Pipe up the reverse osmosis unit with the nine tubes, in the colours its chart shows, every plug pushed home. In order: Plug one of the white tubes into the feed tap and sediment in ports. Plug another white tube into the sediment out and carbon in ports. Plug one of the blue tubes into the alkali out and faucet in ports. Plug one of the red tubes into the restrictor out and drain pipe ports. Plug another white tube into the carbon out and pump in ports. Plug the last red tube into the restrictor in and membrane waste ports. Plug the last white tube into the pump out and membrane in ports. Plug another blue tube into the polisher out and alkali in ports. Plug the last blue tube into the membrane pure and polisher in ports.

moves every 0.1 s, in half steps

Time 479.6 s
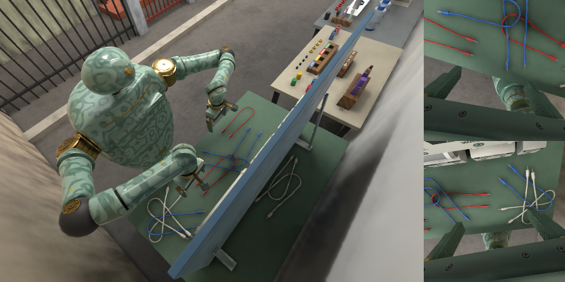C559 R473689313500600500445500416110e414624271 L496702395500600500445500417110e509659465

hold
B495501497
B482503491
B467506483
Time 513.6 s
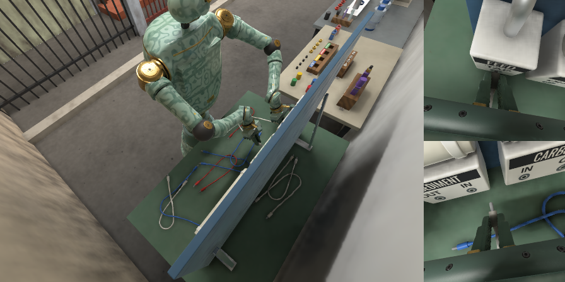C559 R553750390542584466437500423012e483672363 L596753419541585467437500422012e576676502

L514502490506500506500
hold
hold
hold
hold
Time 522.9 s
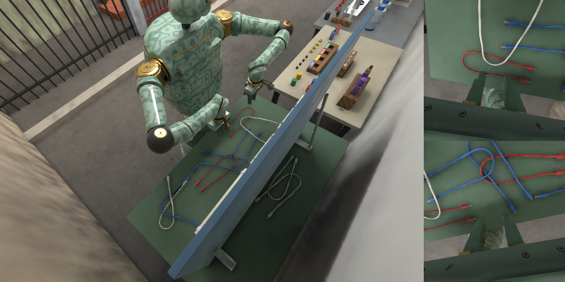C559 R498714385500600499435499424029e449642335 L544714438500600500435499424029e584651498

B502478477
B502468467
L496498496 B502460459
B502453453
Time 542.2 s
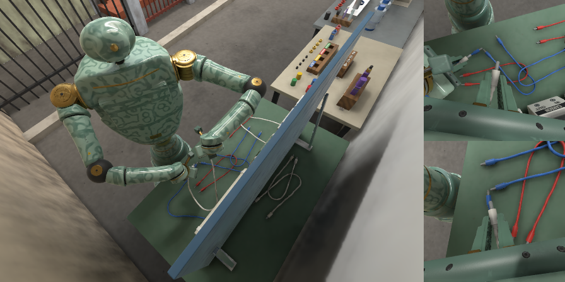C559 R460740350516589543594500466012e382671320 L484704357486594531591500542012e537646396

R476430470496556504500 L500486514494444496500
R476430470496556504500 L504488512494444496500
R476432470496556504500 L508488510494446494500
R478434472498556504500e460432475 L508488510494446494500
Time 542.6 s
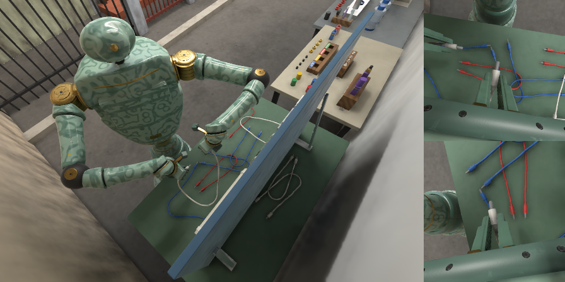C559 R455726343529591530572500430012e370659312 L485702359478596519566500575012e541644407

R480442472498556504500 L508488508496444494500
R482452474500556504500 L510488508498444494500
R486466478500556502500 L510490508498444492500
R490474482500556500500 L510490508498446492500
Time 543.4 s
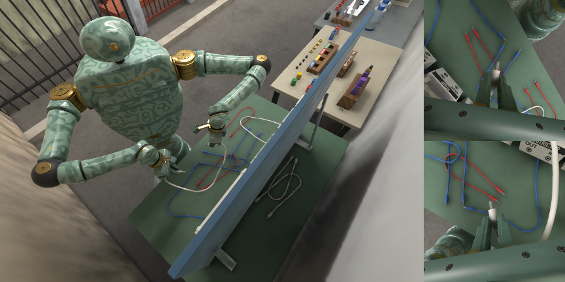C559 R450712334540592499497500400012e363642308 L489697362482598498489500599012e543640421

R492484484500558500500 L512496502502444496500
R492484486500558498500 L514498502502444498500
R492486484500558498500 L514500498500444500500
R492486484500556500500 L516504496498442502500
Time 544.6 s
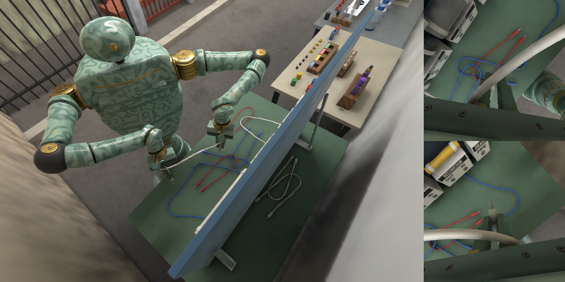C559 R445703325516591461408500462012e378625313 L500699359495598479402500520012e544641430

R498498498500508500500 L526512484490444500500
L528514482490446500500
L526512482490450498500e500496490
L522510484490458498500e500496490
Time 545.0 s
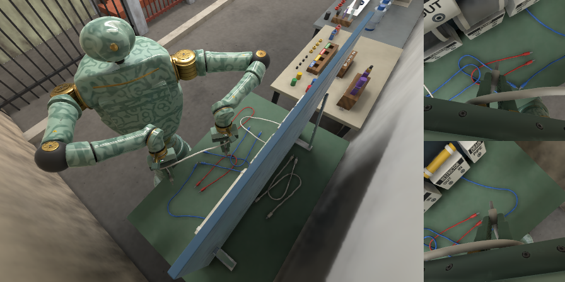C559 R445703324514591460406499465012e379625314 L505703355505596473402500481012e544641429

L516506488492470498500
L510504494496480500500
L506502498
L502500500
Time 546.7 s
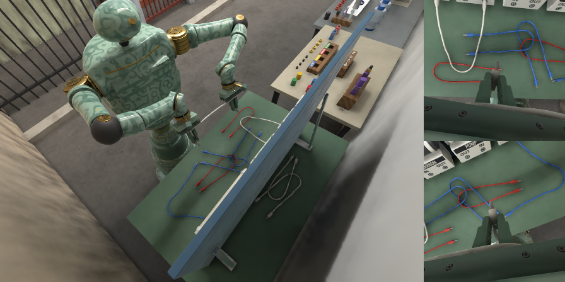C559 R472703373528591468426499433012e414625338 L519704423521595477426500433012e524641505

B475508555
B480506543
B486504529
B493502514
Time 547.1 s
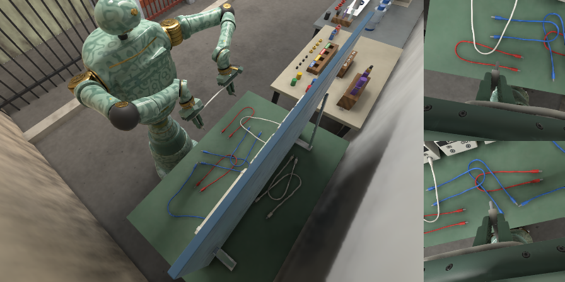C559 R476703391532591472436499423012e423625349 L516704447524595480436500423012e511641529

hold
hold
hold
hold
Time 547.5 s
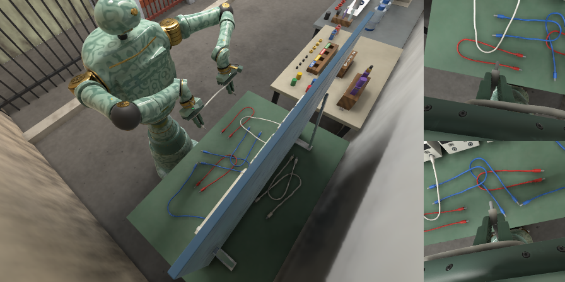C559 R476703392532591473436499423012e424625349 L516704448524595480436500423012e510641530

hold
hold
hold
R500500500500500500500 L500500500500500500500
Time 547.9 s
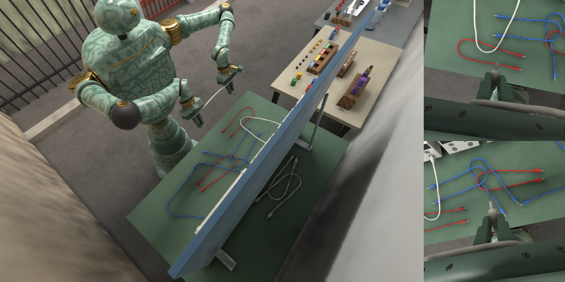C559 R476703392532591473436499423012e424625349 L516704448524595480436500423012e510641530

R498498500 L498498500
R496498494500494498500 L496498492498508500500
R496500488500486498500 L494498480498516498500
R492502476502472498500 L489500464496526496500
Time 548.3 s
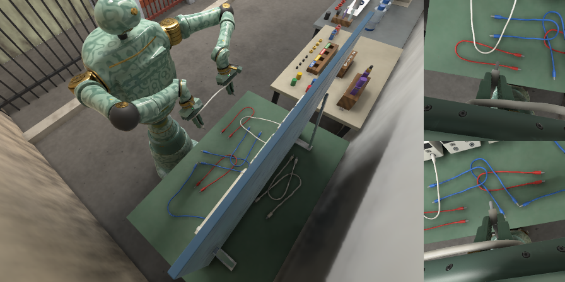C559 R476703391533590473440499420012e423625348 L515704446524595478433500426012e511641528

R489504464502462498500 L485502448494538496500
R487506456500452496500 L479504432492548496500
R487506452500446494500 L477502424492554494500
R487504450500442494500 L477502422490558494500
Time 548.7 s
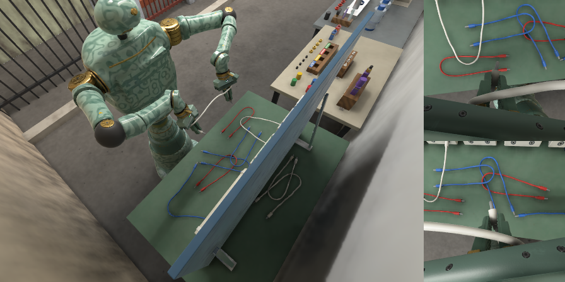C559 R474704382542590486469500405012e409632334 L512705433519593467413500451012e515643521

R485504450500442496500 L475502422490558496500
R487504450500444496500 L475502422488558498500
R489504454500444494500 L479502426488558498500
R493504462500442494500 L483502436490558498500
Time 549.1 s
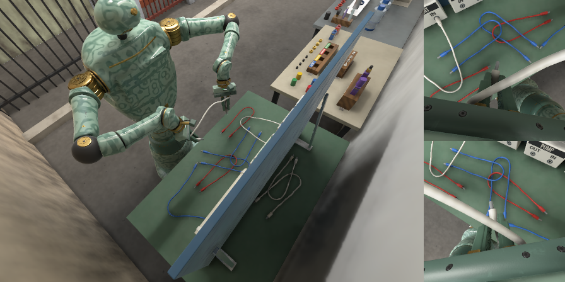C559 R471706371546588505511500401012e391637325 L507706417504590456400500491012e518646511

R500502470500442496500 L487500448492558500500
R506500482500444496500 L493500464494558502500
R510498492500444496500 L498500476494558502500
R514498496500442496500 L502498484494558500500
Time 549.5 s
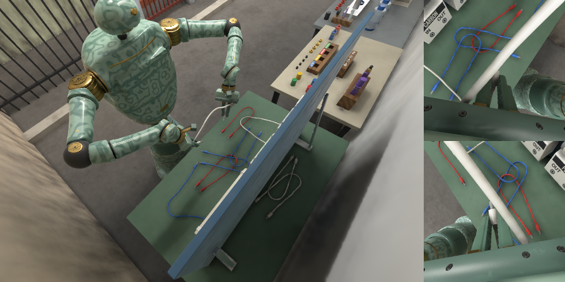C559 R472706367542587525550500414012e385640323 L506706408484587454405500532012e519648505

R514498498502442498500 L502498486496558500500
R514498498502442496500 L504500486498558502500
R514500500502444496500 L504498486498556502500
R514500500504448496500 L504498488496550504500
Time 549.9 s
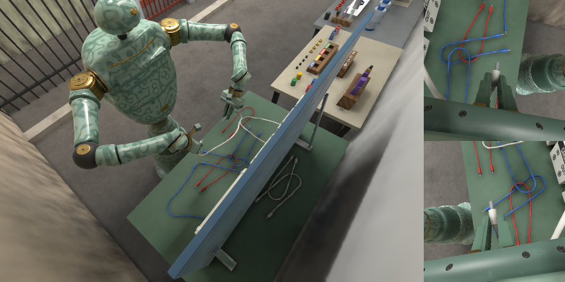C559 R475706366529586542582501442012e390645324 L506706405465586463427500569012e519651497

R512498500508456494500 L502498490492544508500e501508458
R510496498516470490500 L502500492486530516500
R506496498526486486500 L502498494482514522500
R502498500538500483500 L500498498477500532500
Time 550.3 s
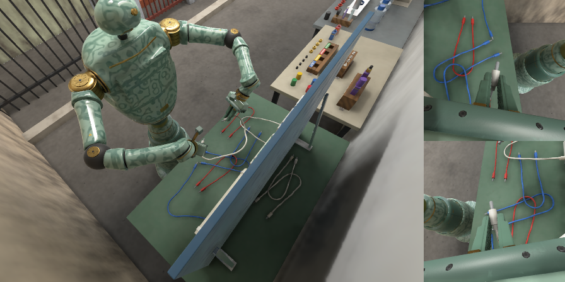C559 R477706366523578558593500463012e393652326 L507706403448578466445500584012e519654492

R500498500544512481500e462550497 L498498502473488538500
R500496498544516479500 L500498502471482538500
R500496498538516481500e460564507 L502498500475484532500e482554528
R500498500526512486500 L502498500480488522500
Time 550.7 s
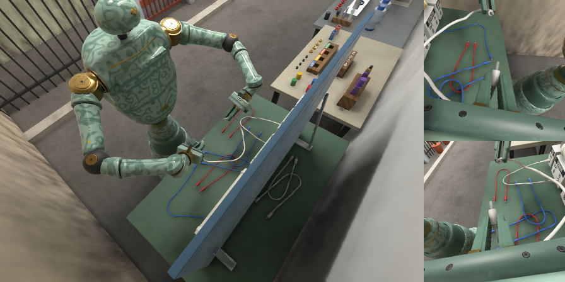C559 R477705366539553576589500454012e384664326 L507705403434553447437500578012e516664498

R500500498516508492500e480540510 L500500500488492514500
R500498500508504496500 L500498502494496506500e492518506
hold
hold
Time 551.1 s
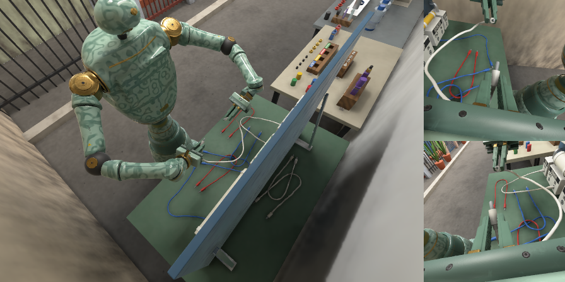C559 R477705366544545578587500451012e382669328 L508705403433546442435500576012e514669500

L498500500
hold
hold
R498498502 L498500502
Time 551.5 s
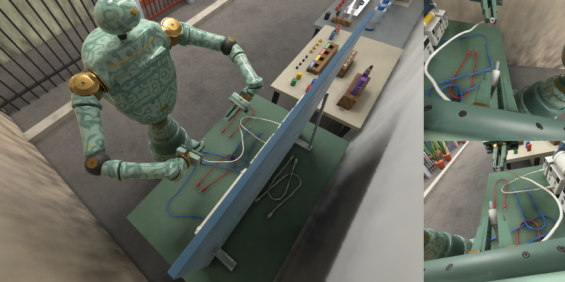C559 R477705366544545578587500451012e382669328 L507705403433546442435500576012e514669500

R498498504
L500500502500500502500
R500500502
hold
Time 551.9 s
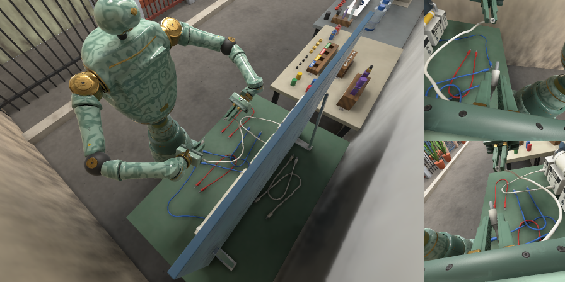C559 R477705367544545578587500451012e382669328 L507705403432545442435500576012e514669500

L498498500
hold
hold
hold
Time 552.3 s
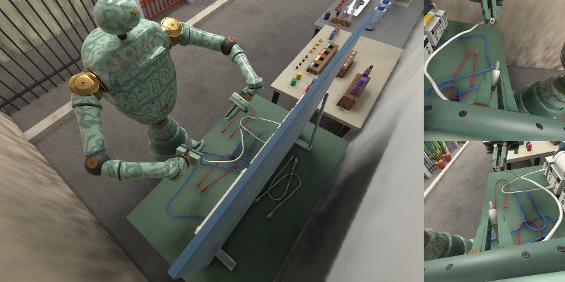C559 R477705367544545578587500451012e382669328 L507705403432545442435500576012e514669500

R500498500500504500500 L500498500500494498500
R500496498500512500500 L502496500500488500500
R500494496502524498500 L504494500500476500500e491512536
R500492494502534498500 L506494500498466500500
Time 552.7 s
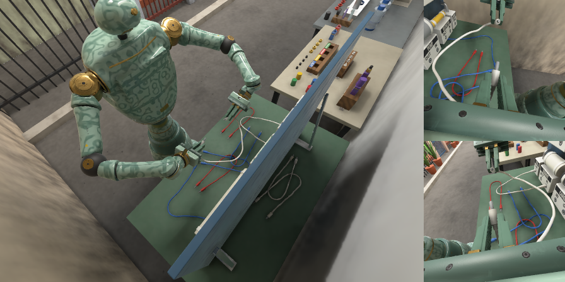C559 R478705366553545572581500441012e378669327 L508705402440546434426500567012e513670504

R502492494500544500500 L506492500498456500500
R504490494500550500500 L508488498498450500500
R504490494502550498500 L508488498498450500500
R502492492500546498500e480446482 L508492500498456500500
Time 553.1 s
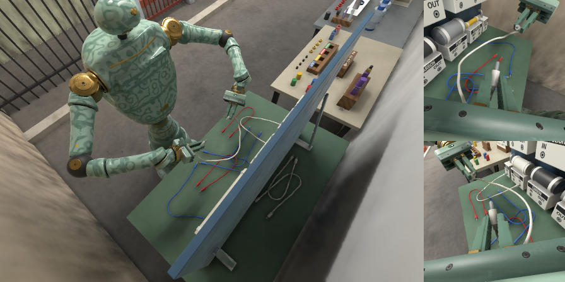C559 R479703364575545549555500416012e368666325 L509703402467545417407500537012e511668516

R500494492500538498500 L508494500498462500500
R498492496502528498500 L506494500500470500500
R498494502502520500500e492502500 L504496500500478498500
R500496500500518500500 L504496500500480500500e506472506
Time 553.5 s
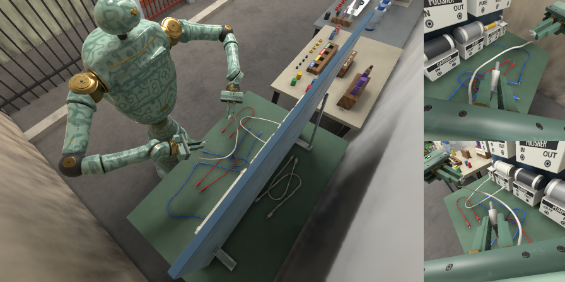C559 R479702364583544534538500407012e367658322 L511702402485544412402500518012e511664521

R502496496500520500500 L504498502502480500500
R502496492500522500500 L502496502502480500500
R500498492500528502500 L502498502502474500500
R500498490500534502500 L508498502502466500500
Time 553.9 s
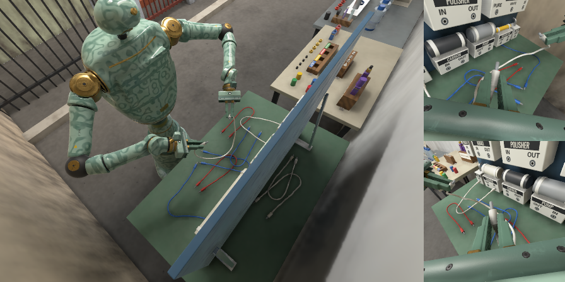C559 R479702363587545518520500402012e364669326 L511702402500546411400500500012e511663522

R500498488500540502500 L512498504502460500500
R500500488498546504500 L514498504504454500500
R500502486500552506500 L516500504504448500500
R498502486502554508500 L516500508506446502500
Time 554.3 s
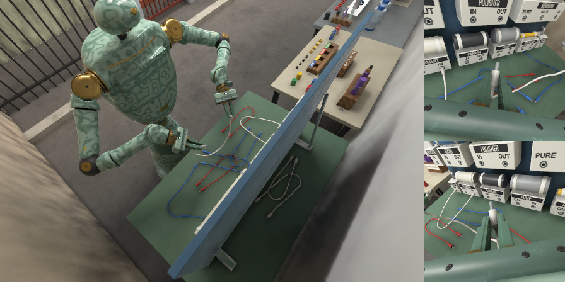C559 R479702359587548488486501401012e366682333 L514702403528548417405499467012e505675521

R494502488502552512500e553548535 L512502510510446504500
R488504494504546520500 L506504514518450508500
R484510498510540528500 L500510518524456516500
R478514502517536534500 L494512524530462522500
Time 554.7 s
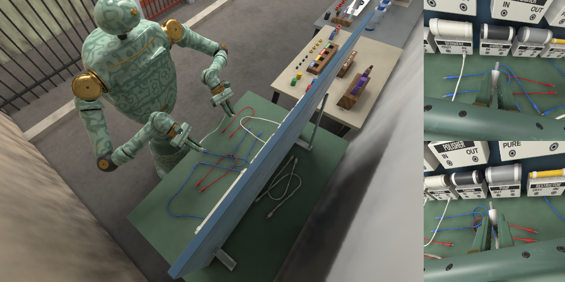C559 R476703358571561465454501411012e377691340 L515703406549561438422499438012e503686511

R474516506519532538500 L490514526532468525500
R476516508519526536500 L490512522530474526500
R480512508516520530500e544502521 L490512518526480524500
R486508506512512522500e530494508 L492508514518486518500
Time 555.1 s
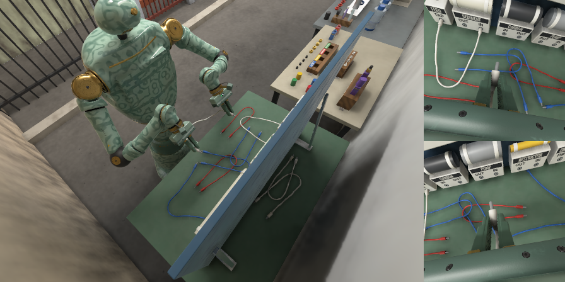C559 R471705359548579463439500421012e388695347 L513705410546579460434500425012e503688499

R490504504508508514500 L494504510512490512500
hold
R498500502502500502500
hold
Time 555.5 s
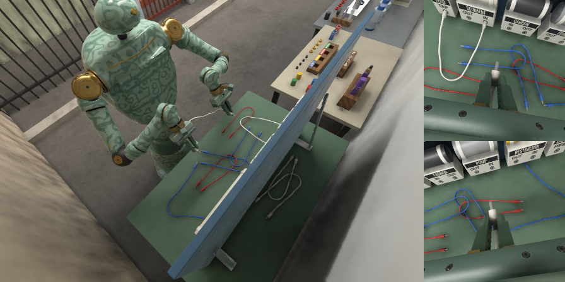C559 R470706359544582464437500422012e390694348 L513706411544582464437500423012e504688497

hold
hold
hold
hold
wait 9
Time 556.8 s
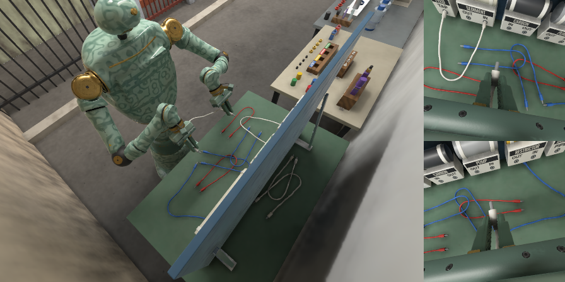C559 R470706359544582464437500422012e390694348 L513706411544582464437500423012e504688497

hold
hold
hold
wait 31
B502503500
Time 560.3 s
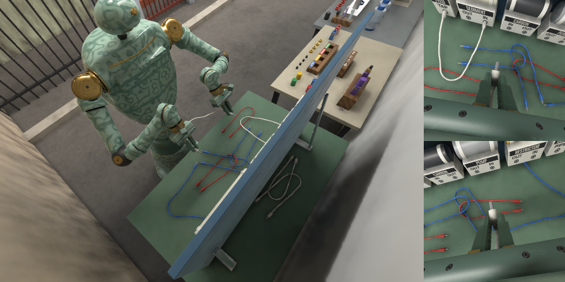C559 R470706359544582464437500422012e390694348 L513706411544582464437500423012e504688497

B507509500
B512515500
B517520500
B521525500
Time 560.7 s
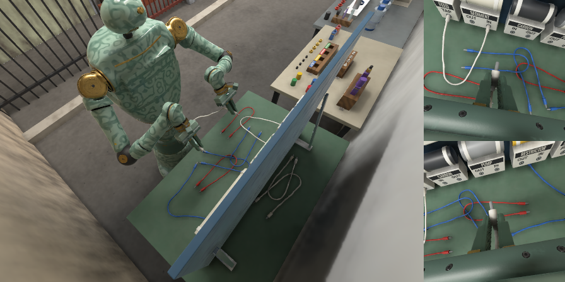C559 R477706361544582464437500422012e397694349 L520706413544582464437501423012e511688498

B524529500
B526532500
B527534500
B527534500
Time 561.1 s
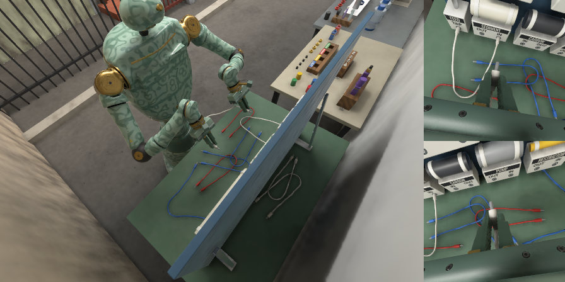C559 R494706364544582464437500422012e414694352 L537706416544582464437500423012e528688501

B527532500
B525530500
B522527500
B518523500
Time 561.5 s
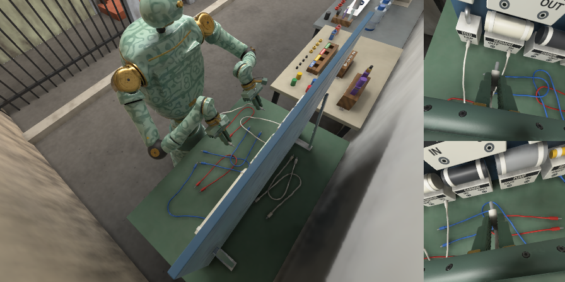C559 R511706367544582464437500422012e431694356 L554706419544582464437500423012e545688505

B514517500
B509511500
hold
hold
